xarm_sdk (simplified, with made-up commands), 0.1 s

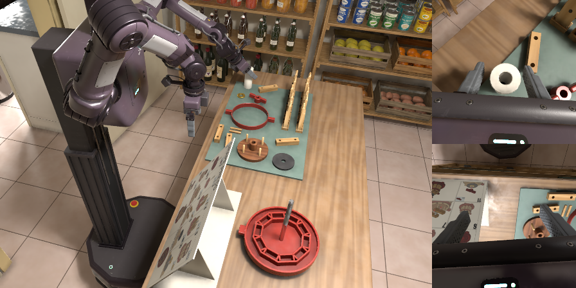R 322 -35 1097, 0 0 -100, 0 100 0, 110. L 489 541 937, 58 34 -74, 50 -87 -1, 60. Base. Camera 494 -910 1856, -8 71 -70, 99 13 2
right.set_servo_cartesian([321.5, -34.7, 1097.1, -179.9, -0.1, 180.0])
right.set_gripper_position(850)
left.set_servo_cartesian([489.5, 541.2, 937.4, -179.4, -42.0, 29.6])
left.set_gripper_position(467)
base.move(0.0, 0.0, 0.0)

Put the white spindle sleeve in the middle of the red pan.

right.set_servo_cartesian([321.5, -34.7, 1097.1, -180.0, -0.1, 180.0])
left.set_servo_cartesian([489.1, 540.9, 937.8, -179.6, -42.2, 29.7])
